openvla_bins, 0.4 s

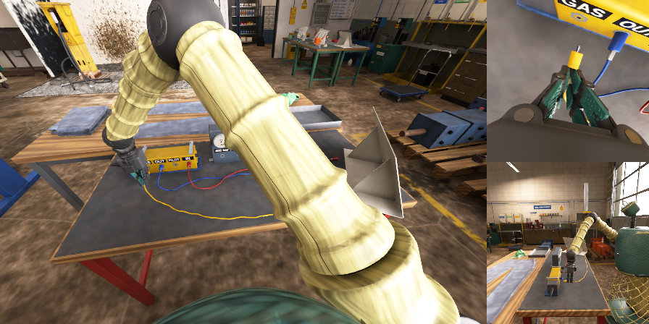R -427 75 763, -1 71 71, 99 -11 12, 7. Base. Head -20 41. Camera 617, 0 -76 -65

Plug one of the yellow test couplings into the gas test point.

123 124 134 128 128 128 0 128 128 128 128 128
